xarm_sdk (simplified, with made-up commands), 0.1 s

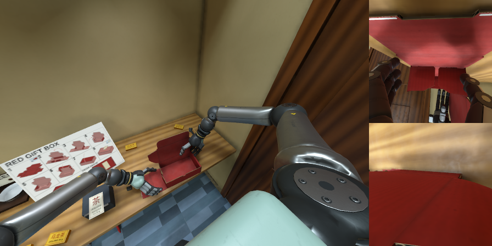R 524 -312 888, 11 45 -89, 0 -89 -45, 84, tips 0 -51 145, 23 49 147, 0 50 147, -23 50 147. L 502 -78 816, -18 -75 -64, 97 -23 -1, 111, tips 0 66 145, 23 -64 146, 0 -64 147, -23 -64 147. Base. Camera 128 -46 1550, 64 -39 -66, -52 -86 0
right.set_servo_cartesian([524.0, -311.5, 888.5, -153.0, -5.7, -2.7])
right.set_gripper_position(565)
right.move_thumb(0.0, -51.2, 145.1)
right.move_index(23.0, 49.3, 147.0)
right.move_middle(0.0, 50.3, 146.8)
right.move_ring(-23.0, 50.2, 146.7)
left.set_servo_cartesian([501.8, -78.0, 815.7, -179.4, 50.2, 77.1])
left.set_gripper_position(752)
left.move_thumb(0.0, 65.6, 145.0)
left.move_index(23.0, -63.6, 146.5)
left.move_middle(0.0, -63.6, 146.6)
left.move_ring(-23.0, -63.9, 146.8)
base.move(0.0, 0.0, 0.0)

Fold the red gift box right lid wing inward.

right.set_servo_cartesian([533.6, -312.1, 887.4, -153.0, -5.9, -2.8])
right.move_thumb(0.0, -50.4, 144.9)
right.move_index(23.0, 49.6, 146.9)
right.move_middle(0.0, 50.6, 146.9)
right.move_ring(-23.0, 49.7, 146.8)
left.set_gripper_position(750)
left.move_thumb(0.0, 65.4, 145.1)
left.move_index(23.0, -63.3, 146.2)
left.move_middle(0.0, -63.8, 146.1)
left.move_ring(-23.0, -64.6, 146.5)
